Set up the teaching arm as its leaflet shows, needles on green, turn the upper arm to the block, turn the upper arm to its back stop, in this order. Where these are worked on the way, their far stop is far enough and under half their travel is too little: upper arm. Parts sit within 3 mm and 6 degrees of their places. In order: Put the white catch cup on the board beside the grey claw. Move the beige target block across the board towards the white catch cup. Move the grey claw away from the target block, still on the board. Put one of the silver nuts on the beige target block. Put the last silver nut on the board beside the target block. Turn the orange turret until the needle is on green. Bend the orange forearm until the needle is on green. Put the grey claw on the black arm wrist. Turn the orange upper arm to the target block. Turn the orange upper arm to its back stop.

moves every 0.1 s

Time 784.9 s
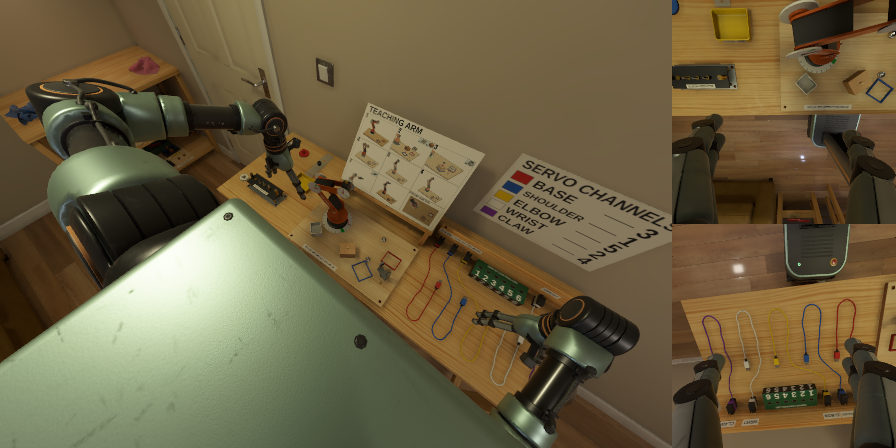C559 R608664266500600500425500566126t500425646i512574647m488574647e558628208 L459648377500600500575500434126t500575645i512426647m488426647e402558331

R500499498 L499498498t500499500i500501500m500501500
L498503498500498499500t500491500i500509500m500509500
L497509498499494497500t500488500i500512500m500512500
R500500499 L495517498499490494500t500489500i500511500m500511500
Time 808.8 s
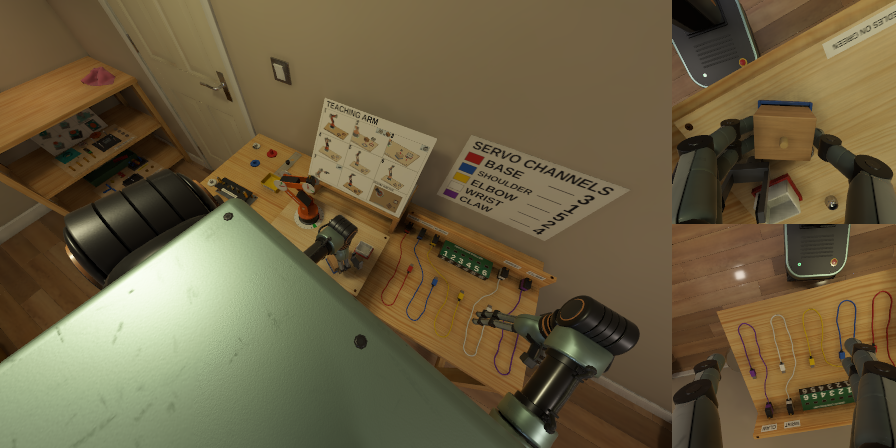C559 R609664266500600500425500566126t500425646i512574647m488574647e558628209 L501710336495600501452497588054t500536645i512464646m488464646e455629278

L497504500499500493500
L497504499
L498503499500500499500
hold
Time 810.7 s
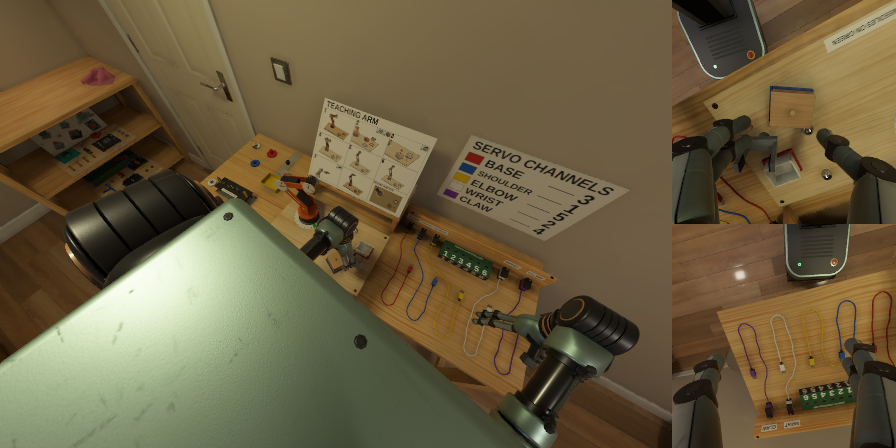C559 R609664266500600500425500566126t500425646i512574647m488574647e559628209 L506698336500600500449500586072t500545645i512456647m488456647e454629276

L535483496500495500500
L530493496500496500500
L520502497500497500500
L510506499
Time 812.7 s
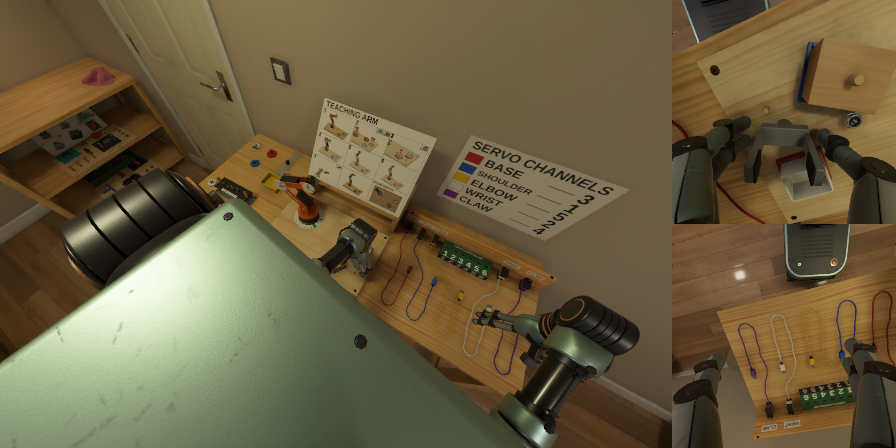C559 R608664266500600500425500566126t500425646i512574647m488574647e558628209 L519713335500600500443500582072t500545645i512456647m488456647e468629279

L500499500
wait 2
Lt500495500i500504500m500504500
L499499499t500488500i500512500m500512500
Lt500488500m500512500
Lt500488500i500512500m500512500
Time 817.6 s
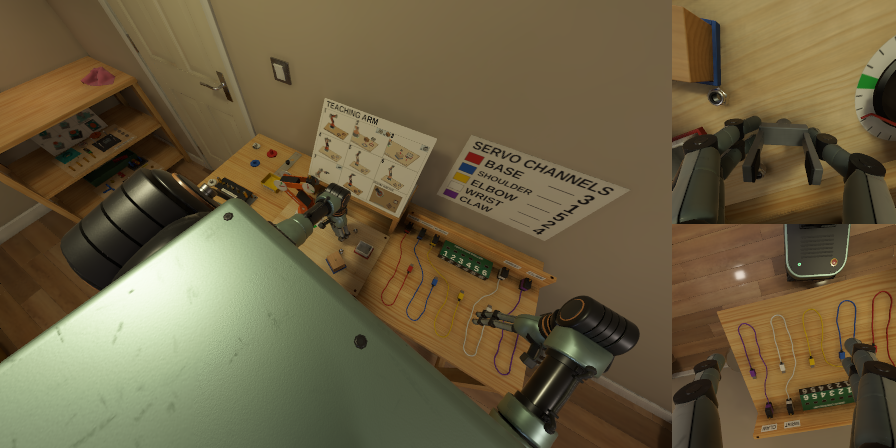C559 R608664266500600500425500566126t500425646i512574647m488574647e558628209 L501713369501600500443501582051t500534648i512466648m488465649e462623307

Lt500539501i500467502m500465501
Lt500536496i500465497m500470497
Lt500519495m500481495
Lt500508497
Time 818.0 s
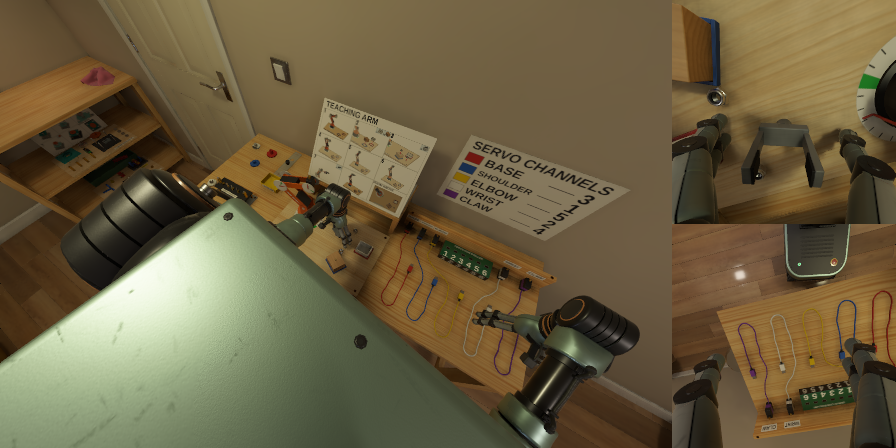C559 R608664266500600500425500566126t500425646i512574647m488574647e558628208 L501713369501600500443501582126t500572646i512429648m488430648e462623307

Lt500504499
hold
Lt500502499
L499497499t500494500i500505500m500506500
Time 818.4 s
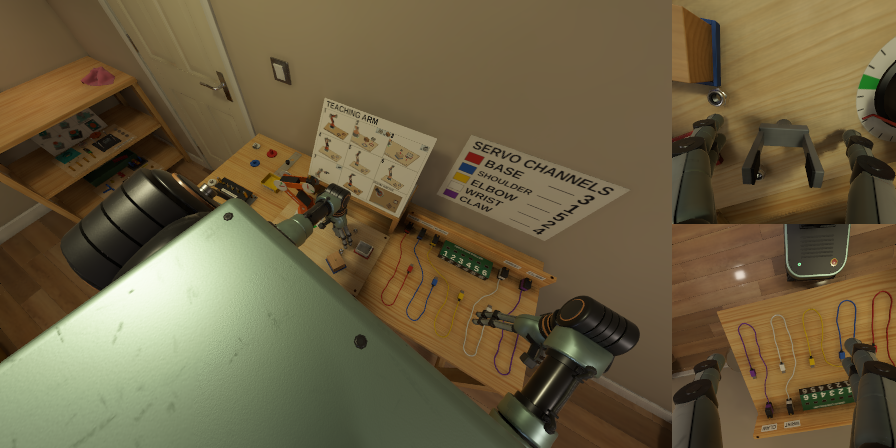C559 R608664266500600500425500566126t500425646i512574647m488574647e558628208 L501713369501600500443501582126t500575646i512427647m488427646e462623307

L500493499t500488500i500511500m500513500
L500487499t500488500i500511500m500512500
L499481499t500490499i500510499m500511499
L499477499t500493500i500510500m500512500
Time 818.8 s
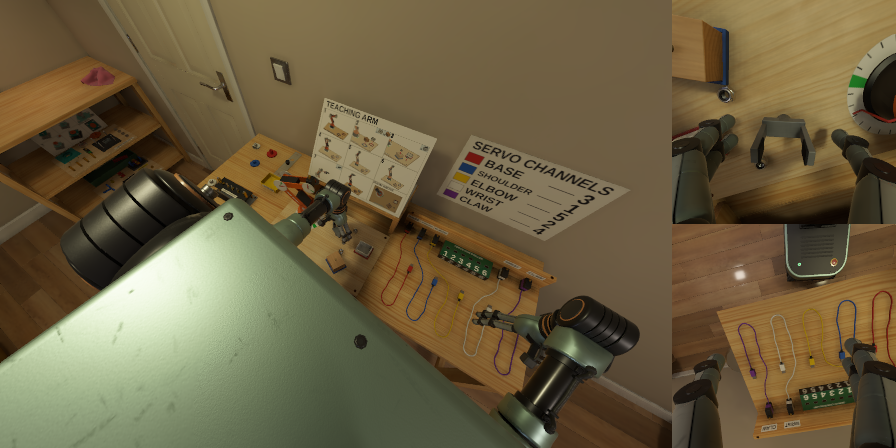C559 R608664266500600500425500566126t500425646i512574647m488574647e558628208 L501707369501600500443501582102t500561646i512441647m488442646e459623306

L500476498t500494500i500510500m500512500
L500476495500499500500t500495500i500511500m500513499
L502476489500495500500t500494500i500511500m500512495
L503479479500490500500t500493499i500511495m500513489
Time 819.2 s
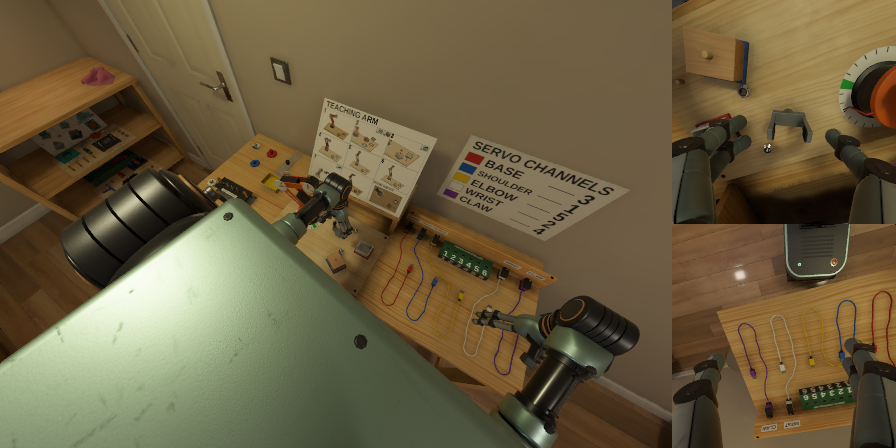C559 R608664266500600500425500566126t500425646i512574647m488574647e558628208 L502697366501600500439501579081t500554646i512453647m488458644e455624303

L505488468500486500500t500492500i500511491m500513486
L506500462500483501500t500491498i500513485m500511489
L506514465500483500500t500490495i500511488m500510494
L505524473500484500500t500490491i500510492m500508498
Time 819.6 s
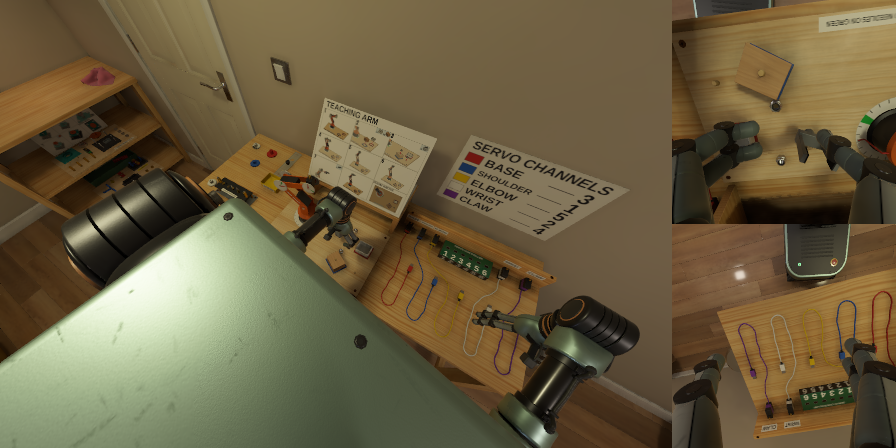C559 R608664266500600500425500566126t500425646i512574647m488574647e558628209 L504699352501600501422500562055t500542642i512469632m488473631e454627292

L503527484500486500500t500490487i500509497
L501524492500489500500t500489489i500504499
L500517496500493500500t500491493i500504500
L499509498500496500500t500493497
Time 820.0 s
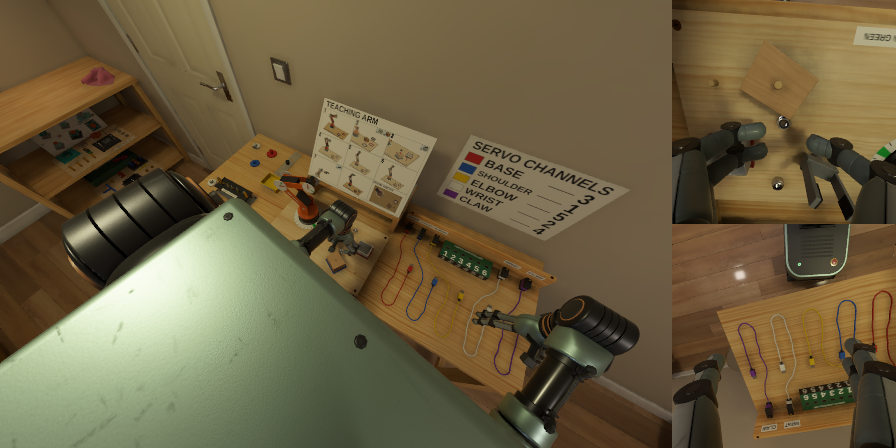C559 R608664266500600500425500566126t500425646i512574647m488574647e558628208 L505709349500600500414500550037t500530630i512475631m488477631e456628289

L499503499t500494499
Lt500504503i500502499m500502499
Lt500497500i500501500m500500499
Li500499500m500499500
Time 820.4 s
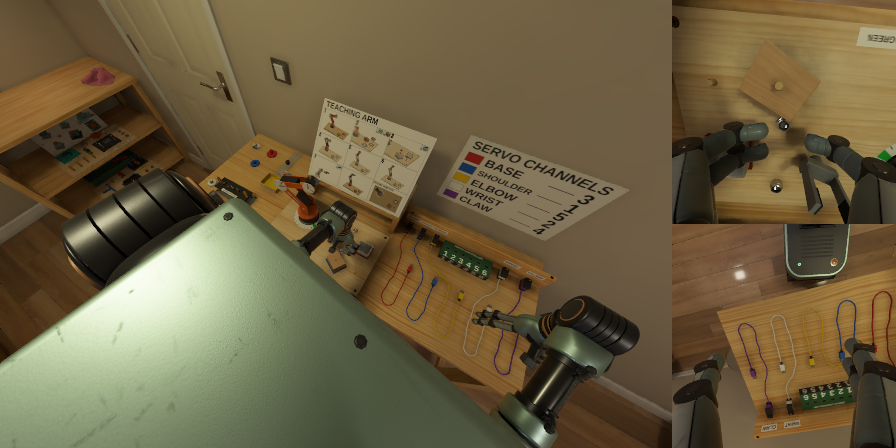C559 R608664266500600500425500566126t500425646i512574647m488574647e558628209 L505709349500600500413500549035t500529631i512477630m488478630e457628289

L500501499i500499500
L500506499
L500511499
L500514500
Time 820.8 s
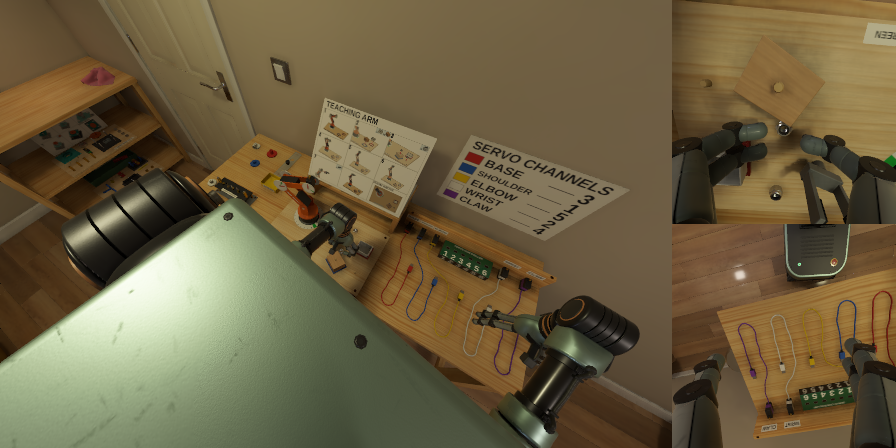C559 R608664266500600500425500566126t500425646i512574647m488574647e558628209 L505713349500600500413500549031t500525629i512476630m488476630e458628289

L500515500
L500514499
L500511499
L500507499
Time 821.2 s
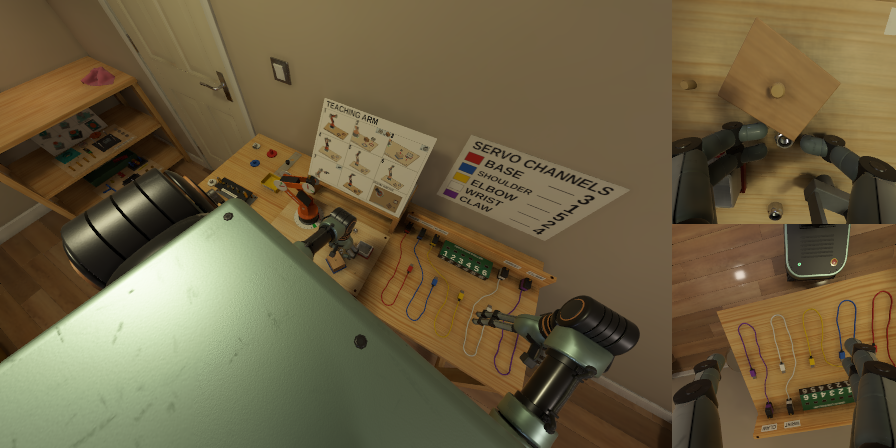C559 R608664266500600500425500566126t500425646i512574647m488574647e558628208 L505719349500600500413500550031t500524629i512476630m488476631e460628291

L499504500
hold
hold
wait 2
Lt500496500i500505500m500505500
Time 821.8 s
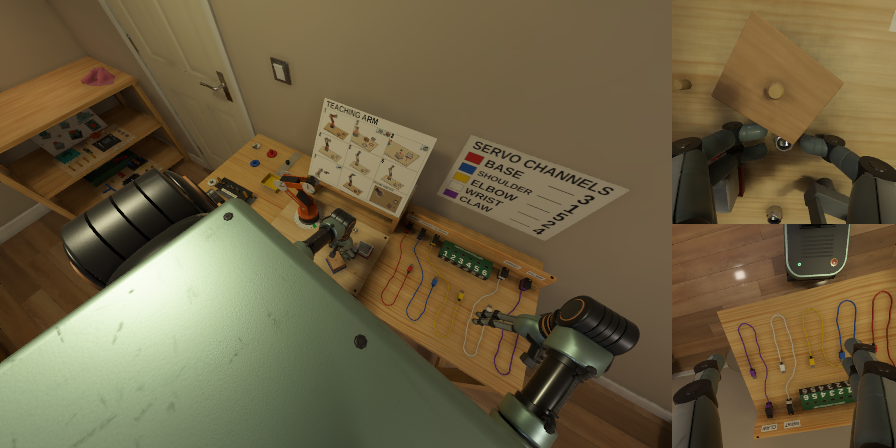C559 R608664266500600500425500566126t500425646i512574647m488574647e558628208 L505719349500600500413500550031t500524629i512476630m488476631e460628291

L500499499
Lt500496500m500505500
Lt500497500i500505500m500505500
Li500505500m500505500
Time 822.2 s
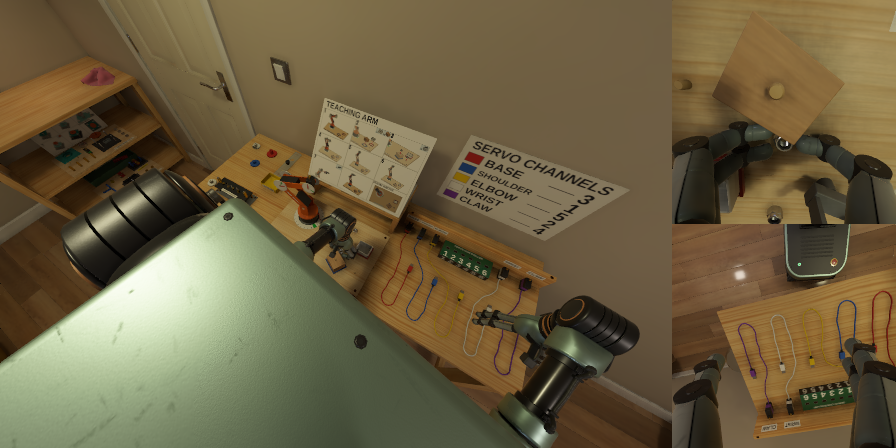C559 R608664266500600500425500566126t500425646i512574647m488574647e558628208 L505719349500600500413500550021t500520630i512482630m488482631e460628291

Lt500497500i500505500m500505500
Lt500497500i500505500m500505500
Lt500496500i500505500m500505500
Lt500501500i500505500m500501500
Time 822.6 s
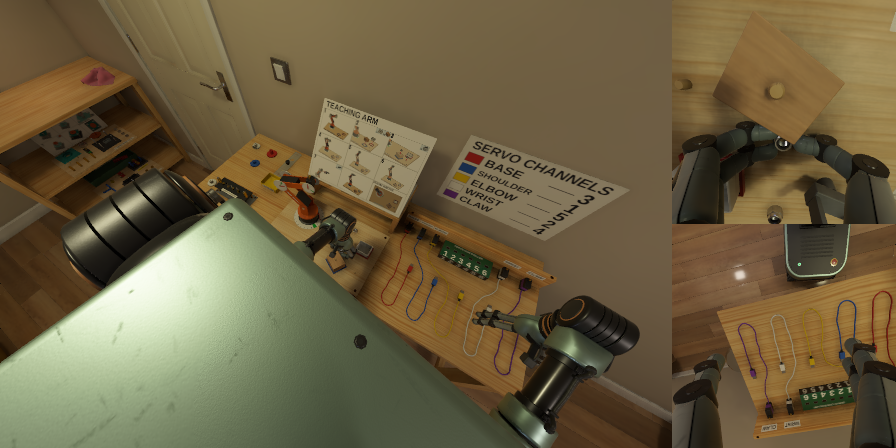C559 R608664266500600500425500566126t500425646i512574647m488574647e558628209 L505719349500600500413500550013t500518630i512487631m488487631e460628291

Lt500500499i500500501
L499500499t500498498i500501499m500502499
L499501499i500500499
Lt500496499i500501499m500503499
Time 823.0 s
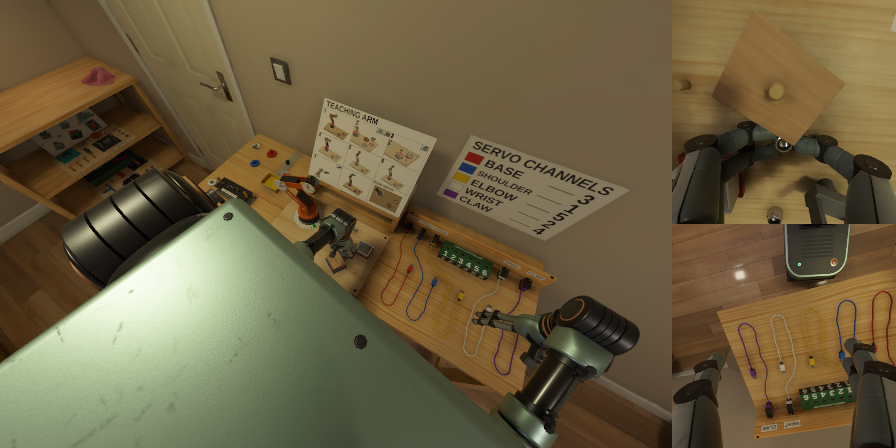C559 R608664266500600500425500566126t500425646i512574647m488574647e558628209 L505720349500600500413500550013t500517629i512488630m488487631e460628291

hold
hold
Lt500498499i500502499
L500501499
hold
L499500499t500497499m500503499
hold
Lm500504499
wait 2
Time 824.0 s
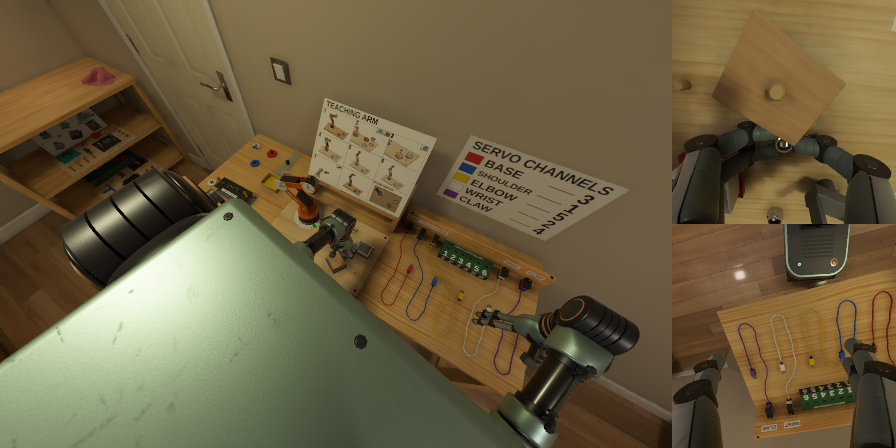C559 R608664266500600500425500566126t500425646i512574647m488574647e558628209 L505720349500600500413500550013t500517629i512488630m488487631e460628291

L499497500
L500492499
L501481498500499499500
L501471494t500498499m500503498
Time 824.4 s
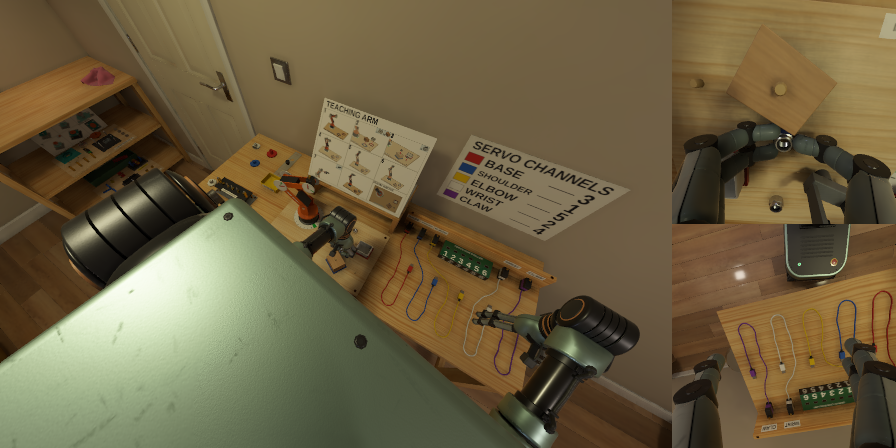C559 R608664266500600500425500566126t500425646i512574647m488574647e558628208 L505714348501600500413501549013t500517629i512488630m488487631e459628290

L498467485500498499500
L495469476500498499500t500497499
L489481473500498499500m500504498
L485493476
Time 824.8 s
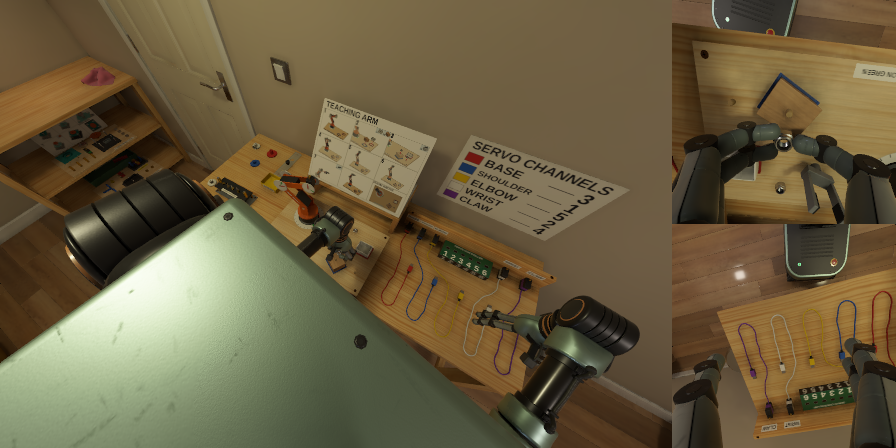C559 R608664266500600500425500566126t500425646i512574647m488574647e558628209 L503704341502600501412502547013t500517629i512488630m488487631e451629281

L488502484500499500500
L493505492t500498499m500503498
L497504498
hold
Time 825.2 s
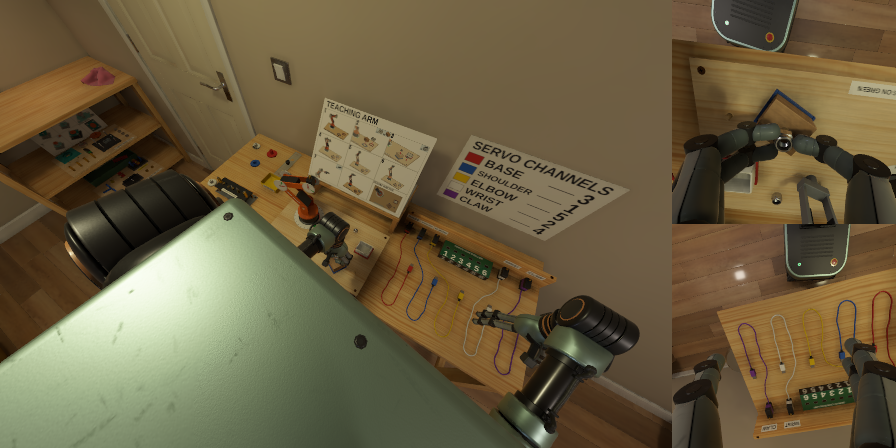C559 R609664266500600500425500566126t500425646i512574647m488574647e559628209 L500706337502600501411502546013t500517629i512488630m488487631e448629277

hold
hold
L499499498500499500500
L499500499499497501500
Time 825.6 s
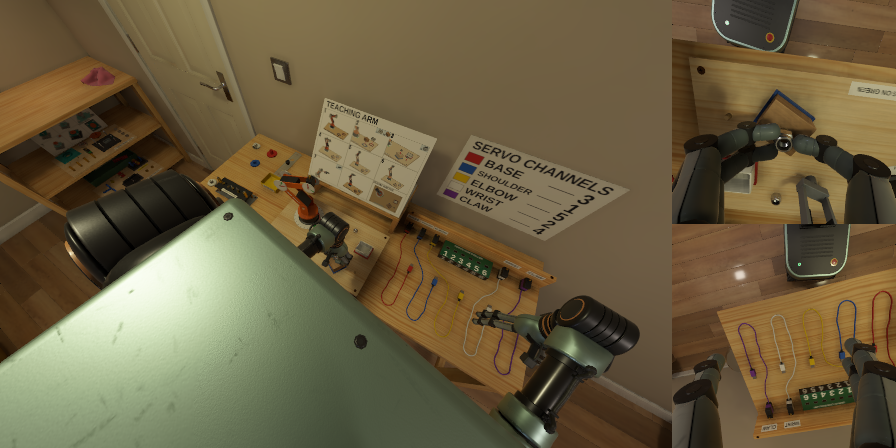C559 R609664266500600500425500566126t500425646i512574647m488574647e558628209 L499706336502600501411502545013t500517629i512488630m488487631e448629277

L500500499499495501500
L501501499500494501500
L500502499500494502500
L500503500500496501500
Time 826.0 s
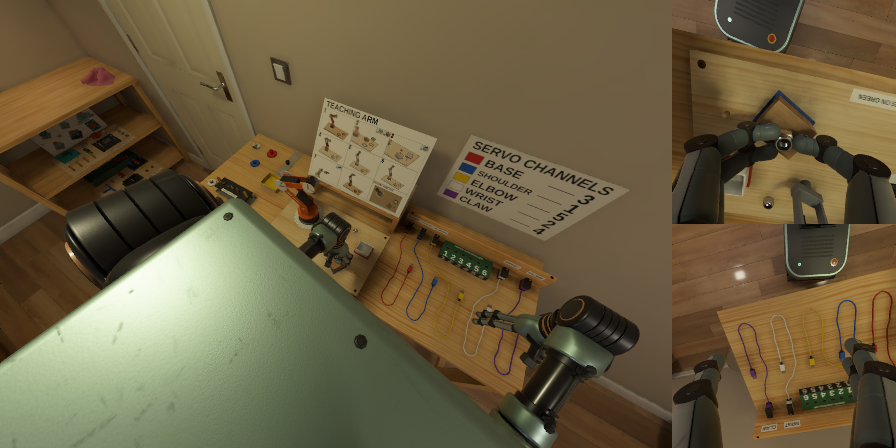C559 R609664266500600500425500566126t500425646i512574647m488574647e558628209 L500707336500600500407500537013t500517629i512488630m488487631e449629278

L500504500
L499505499
L499505499
L499504499
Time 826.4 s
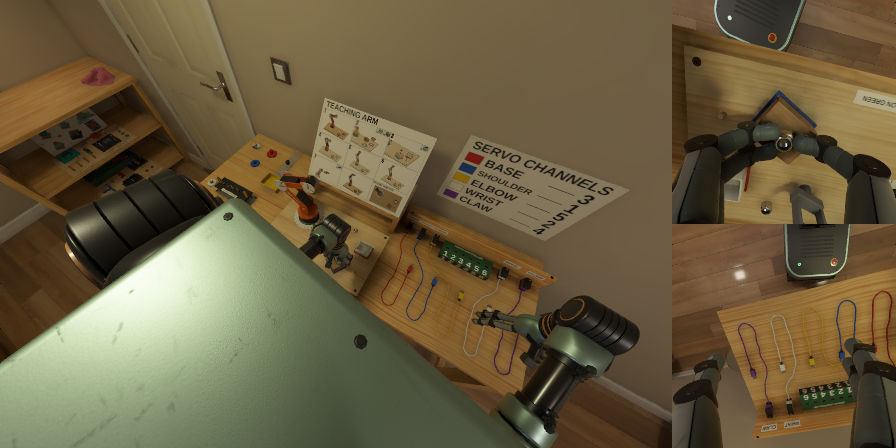C559 R609664266500600500425500566126t500425646i512574647m488574647e558628209 L500709336500600500407500537013t500517629i512488630m488487631e450629278

L499503499
hold
L500500499
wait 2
Lt500498500i500501500
Lt500499500i500501500m500501500
Lt500501500i500499500m500499500
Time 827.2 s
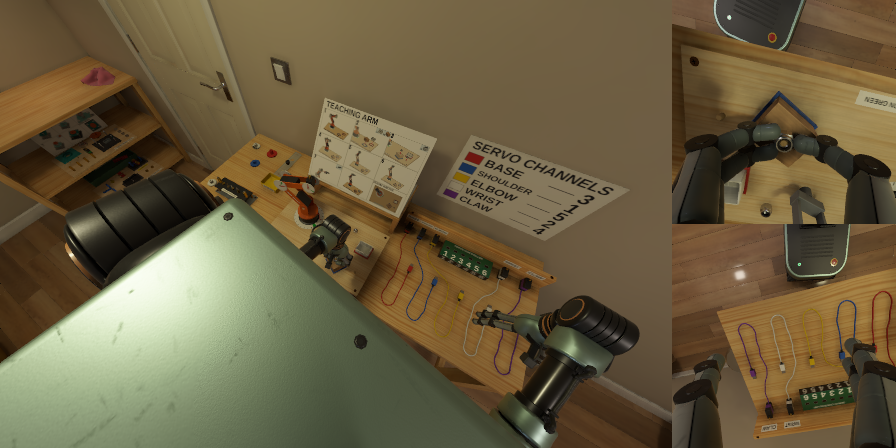C559 R609664266500600500425500566126t500425646i512574647m488574647e558628209 L500710336500600500407500537013t500518630i512489630m488487631e450629278

Lt500502500i500497500m500498500
Lt500504500i500496500m500496500
Lt500505500i500495500m500495500
Lt500509501i500490500m500491500
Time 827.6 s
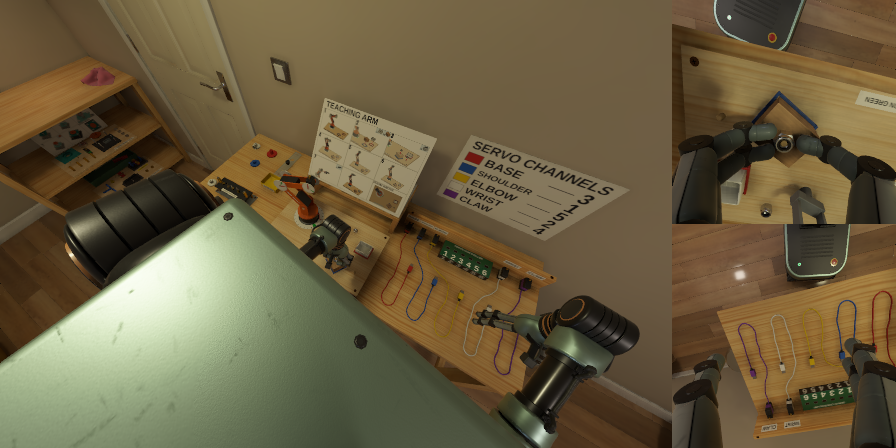C559 R609664266500600500425500566126t500425646i512574647m488574647e558628209 L500710336500600500407500537021t500522629i512484630m488483631e450629278

Lt500509501
hold
Lt500505501
hold
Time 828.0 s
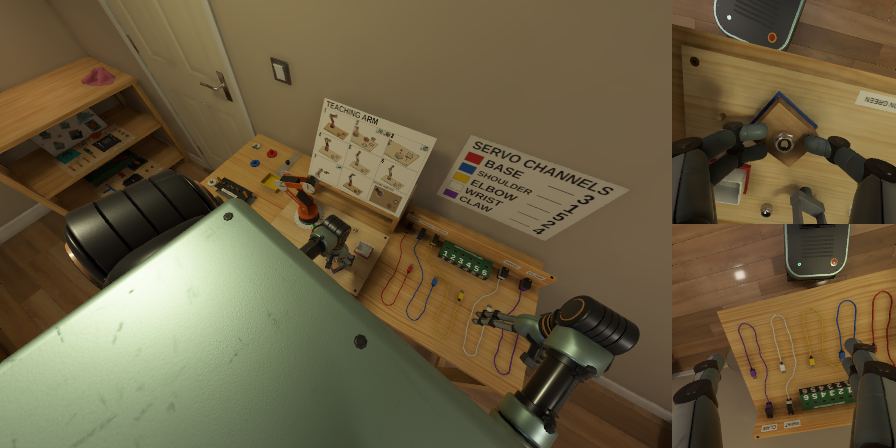C559 R609664266500600500425500566126t500425646i512574647m488574647e558628209 L500710336500600500407500537036t500529630i512477630m488476631e450629278

Lt500501500
hold
L499499499t500499500
L499497499t500496500
L500492500i500501500m500502500
L501486501t500495498i500502499m500503499
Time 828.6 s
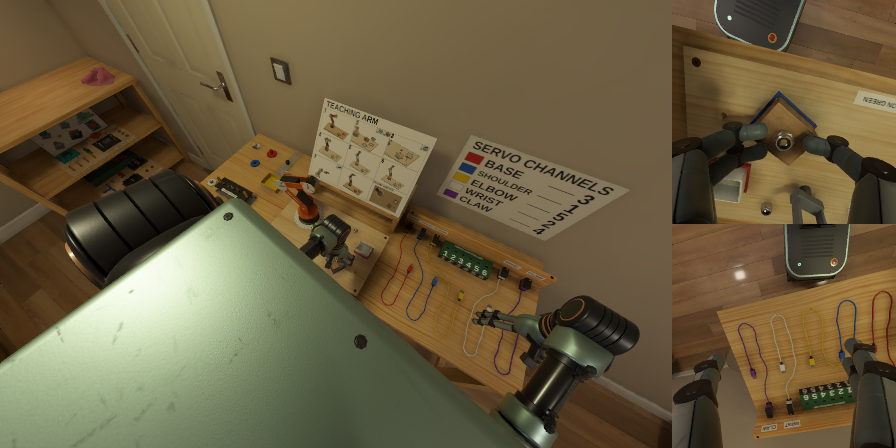C559 R609664266500600500425500566126t500425646i512574647m488574647e558628209 L500709336500600500407500537033t500527630i512477630m488477631e450629278

L504478507501499500500t500499500i500501500m500501500
L508472515502498500500t500499500i500499500m500499500
L515474527503498499500i500499501
L522480537503497499500
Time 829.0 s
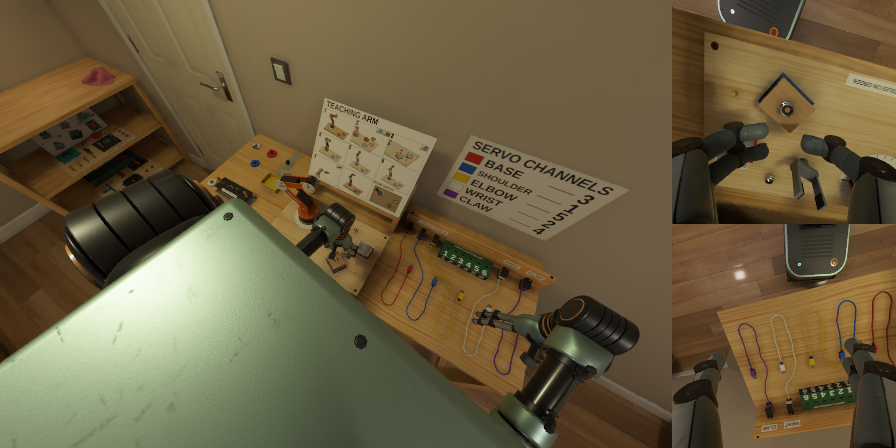C559 R609664266500600500425500566126t500425646i512574647m488574647e558628209 L504699343501600503406500535031t500525629i512477630m488477630e452629282

L525492542503497499500
L526501545504497499500
L525510543504497499500
L523516539504497498500
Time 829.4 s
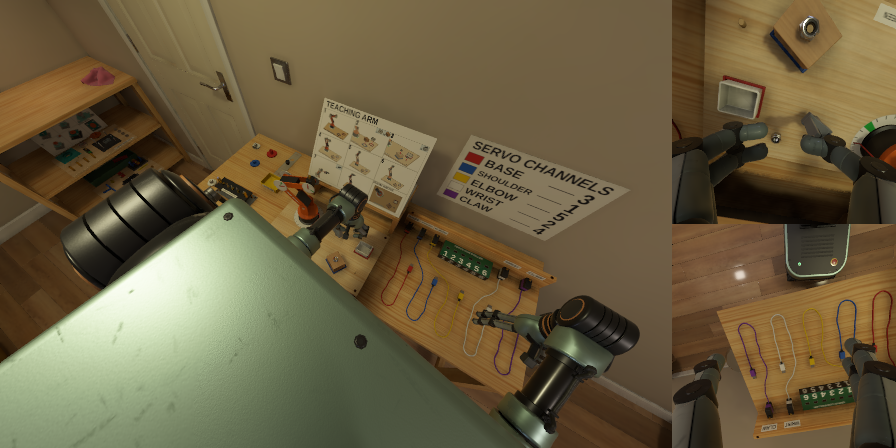C559 R608664266500600500425500566126t500425646i512574647m488574647e558628208 L514699362501600507405499530031t500525629i512477631m488477630e464626296

L517520529503498498500
L512521520503498499500
L506516511503499499500
L502510504
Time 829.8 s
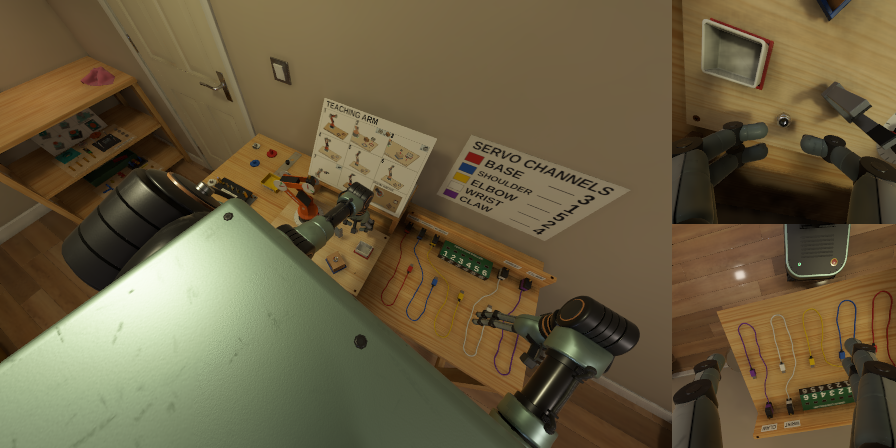C559 R608664266500600500425500566126t500425646i512574647m488574647e558628208 L520707372502599510404500528031t500525629i512477631m488477630e473622305

L500504501
hold
hold
hold
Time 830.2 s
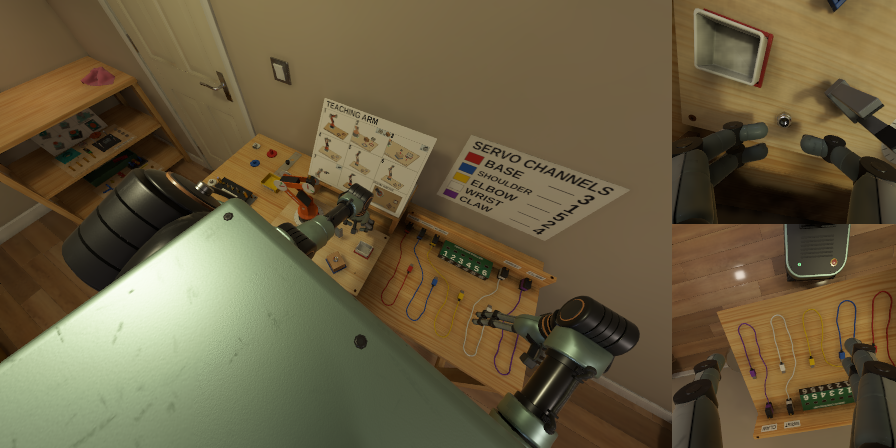C559 R608664266500600500425500566126t500425646i512574647m488574647e558628208 L520709373503599512404500528031t500525629i512477631m488477630e474622306

L499506499500499500500
L500512499
L500515499500499500500
L500515500
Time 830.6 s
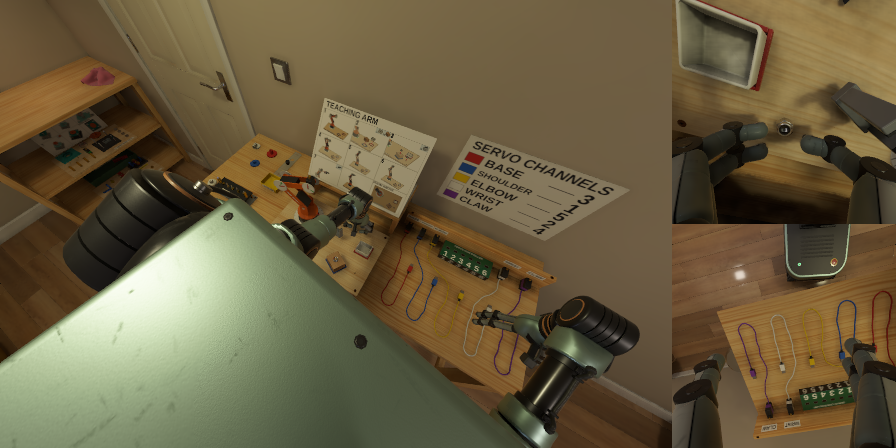C559 R608664266500600500425500566126t500425646i512574647m488574647e558628208 L520713373503599512404500527031t500525629i512477631m488477630e476621308

L499514499
L500511500
L500508499
L500504499
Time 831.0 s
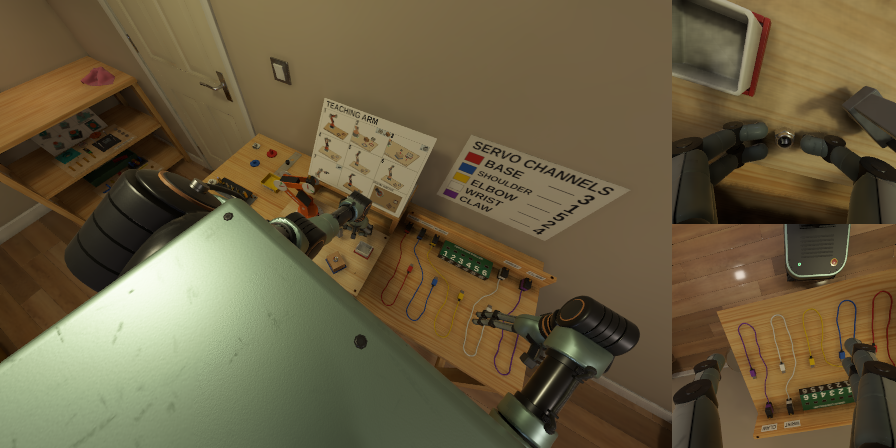C559 R608664266500600500425500566126t500425646i512574647m488574647e558628208 L520719373503599512404500526031t500525629i512477631m488477630e479618311

hold
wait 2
Lt500495500i500505500m500505500
hold
Lt500495500
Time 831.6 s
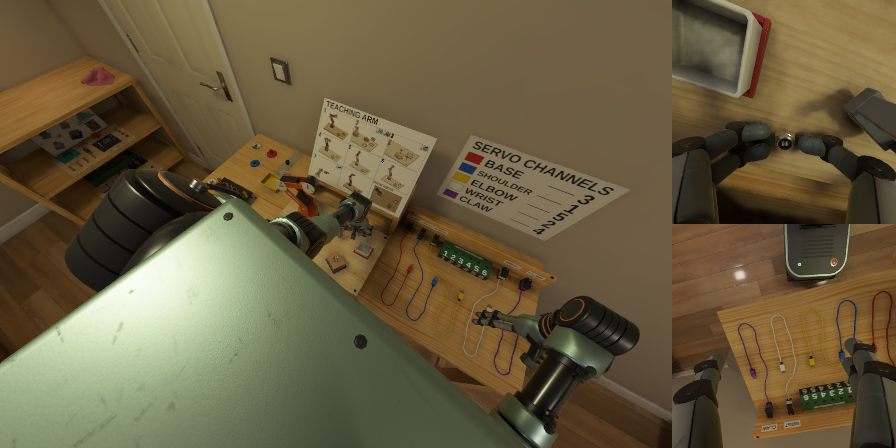C559 R608664266500600500425500566126t500425646i512574647m488574647e558628208 L520719373503599511404500526025t500521629i512480630m488480630e479618311

L499499499t500497500i500505500m500505500
Lt500498500i500505500m500505500
Lt500498500m500505500
Lt500497500i500504500m500505500
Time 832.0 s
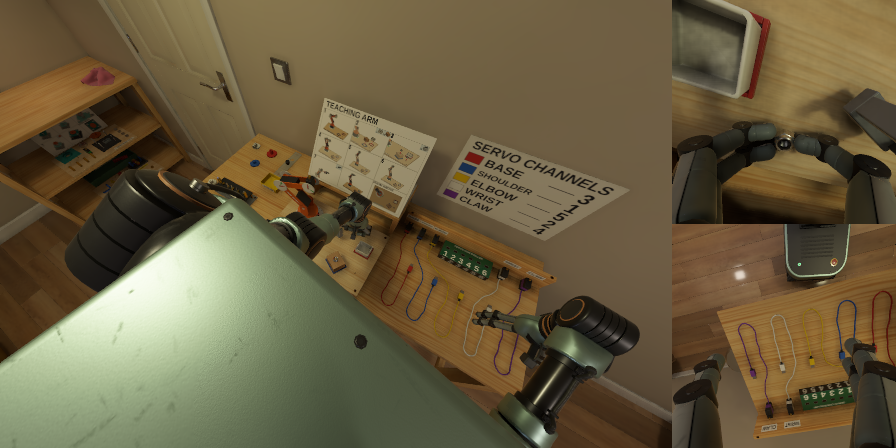C559 R608664266500600500425500566126t500425646i512574647m488574647e558628208 L520719373503599512404500526016t500518629i512485630m488485630e479618311

Lt500496500i500504500m500505500
Lt500501500i500504500m500499500
L499500499i500504501m500499500
Lt500498499i500501500m500502499
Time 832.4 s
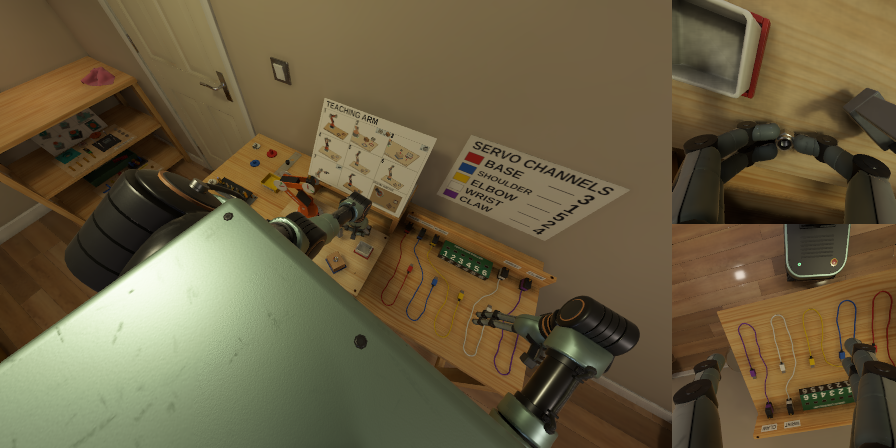C559 R608664266500600500425500566126t500425646i512574647m488574647e558628208 L520719373503599512404500526014t500518630i512488631m488486631e479618311

Lt500496498i500500499m500504498
Lt500495498m500504499
Li500501499
L500499499
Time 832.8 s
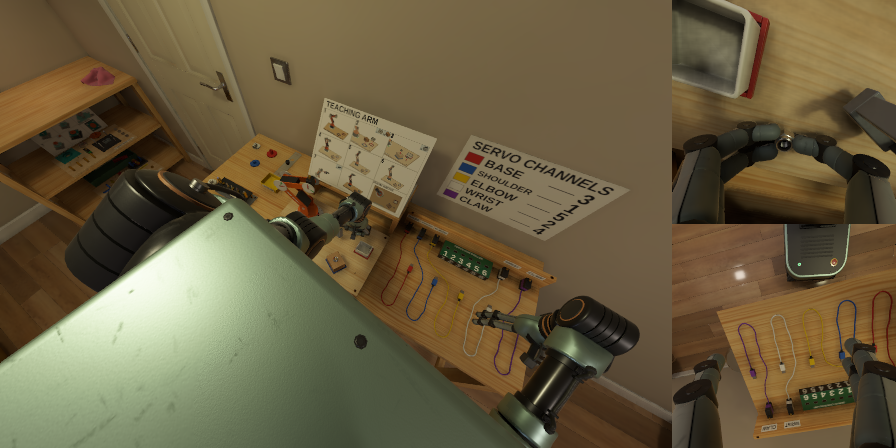C559 R608664266500600500425500566126t500425646i512574647m488574647e558628208 L520720373503599512404500526012t500517629i512488630m488487631e479618311

Lm500504499
hold
L500497499
L499494499
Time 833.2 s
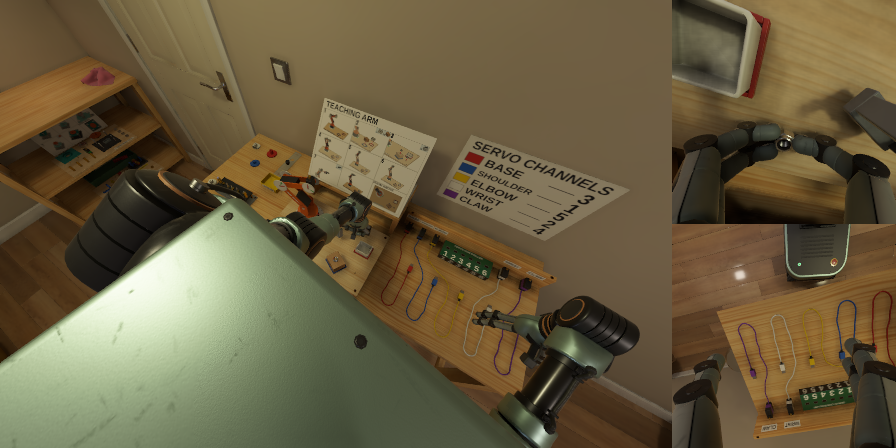C559 R608664266500600500425500566126t500425646i512574647m488574647e558628208 L520719373503599512404500526012t500516629i512488630m488487631e479618311

L499488498500501500500
L499479497500505500500
L499472492500510500500
L498466485500514500500
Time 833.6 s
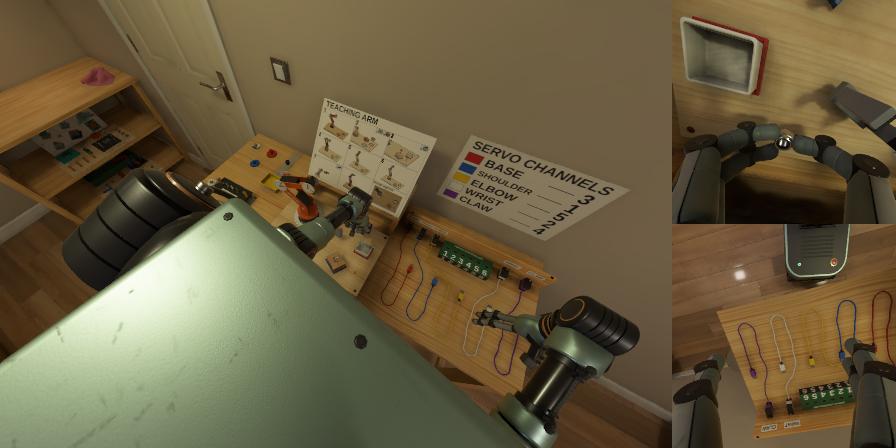C559 R608664266500600500425500566126t500425646i512574647m488574647e558628208 L520710370504599511407500536011t500516629i512488630m488487631e474622306

L497468476499517500500
L497475466499519500500
L497488460499519500500
L497498456499519500500
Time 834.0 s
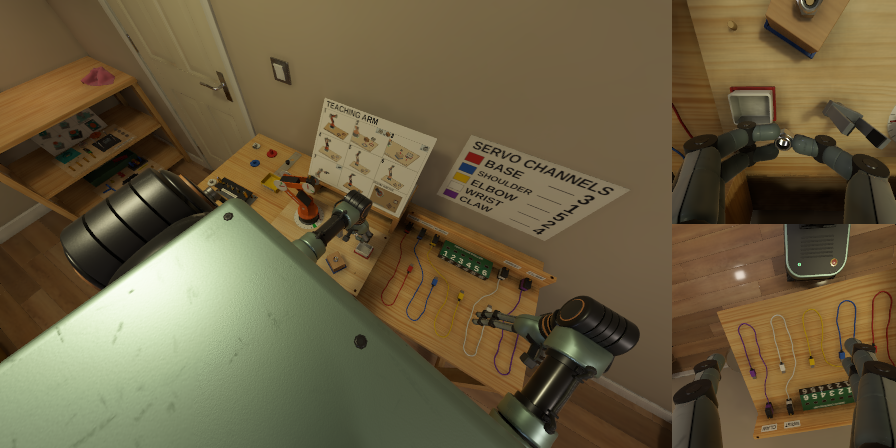C559 R608664266500600500425500566126t500425646i512574647m488574647e558628208 L519702359507599509418500557011t500516629i512488630m488488631e466627293

L497506454500520500500
L498512455500519500500
L497516458500519500500
L497518461500518500500
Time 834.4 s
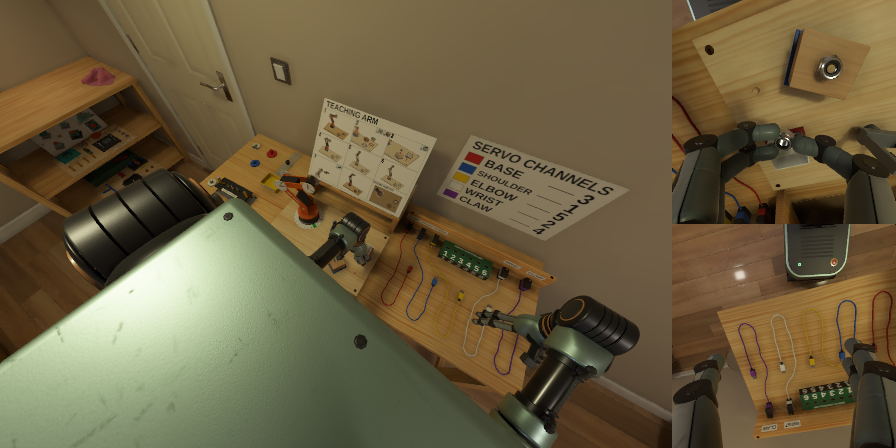C559 R608664266500600500425500566126t500425646i512574647m488574647e558628209 L519706340509599507437500578011t500516629i512488630m488488631e462629278

L497519465500516500500
L498518471500513499500t500497500m500504498
L498514480500510499500
L499510488500507500500
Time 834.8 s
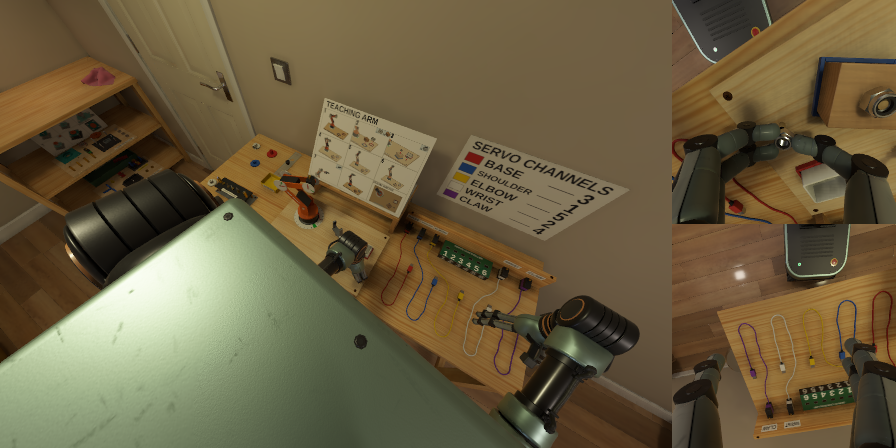C559 R609664266500600500425500566126t500425646i512574647m488574647e558628209 L518714328511599505455501589011t500516630i512488630m488488631e461629270

L499504495500503500500
hold
hold
hold
L499500500498500499500
